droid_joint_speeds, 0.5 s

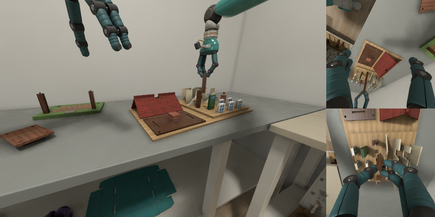R joints 71 119 -54 83 115 -84 6, 399 -616 180, 1 0 -100, 96 -28 1, 5, tips 0 -13 145, 12 13 147, -12 5 145. L joints 142 29 -84 85 -65 73 95, 441 -160 238, 4 -25 -97, 99 17 0, 126, tips 0 75 145, 12 -74 147, -12 -74 147. Torso joints 376. Base. Head -46 18. Camera 159 -67 183, 66 -68 -31, -72 -70 0

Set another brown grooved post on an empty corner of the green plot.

[0.05, -0.12, 0.11, -0.16, -0.10, -0.16, -0.71, 1.00, 0.000, 0.000, 0.000, 0.000, 0.000, 0.000, 0.000, 0.000, 0.000, 0.00, 0.00, 0.00, 0.00, 0.00, 0.00, 0.00, 0.00, 0.000, 0.000, 0.000, 0.000, 0.000, 0.000, 0.000, 0.000, 0.000, 0.000, 0.000, 0.000, 0.000, 0.00, 0.00]
